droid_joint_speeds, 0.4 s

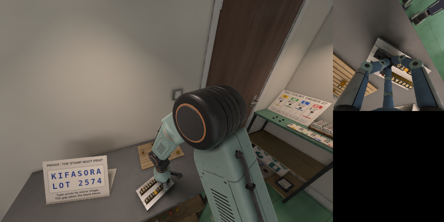R joints -14 23 128 -14 25 -85, 362 74 59, 1 -8 -100, -37 93 -7, 10, tips 0 -5 145, 15 8 146, -16 8 146. Torso joints 301. Base. Camera 54 178 726, 80 -31 -52, -36 -93 0

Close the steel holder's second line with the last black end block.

[0.00, 0.07, 0.00, -0.04, -0.07, 0.02, 1.00, 0.000, -0.003, 0.003, 0.000, 0.000, 0.000, 0.000, -0.003, 0.001, 0.000, 0.000, 0.000, 0.000]
